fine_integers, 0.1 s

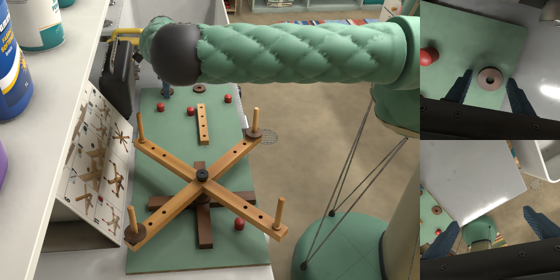R 733 -334 270, 0 0 -100, 0 -100 0, 110. L 797 -32 24, 0 0 -100, 31 -95 0, 59. Camera 399 1017 769, 17 -73 -66, -97 -24 1
73283,-33375,27008,31411,-6,-30,11000,79709,-3175,2420,31018,4890,-26,5864

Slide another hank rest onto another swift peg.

73281,-33367,26998,31390,-10,-32,11000,79730,-3203,2471,31005,4888,-30,3764
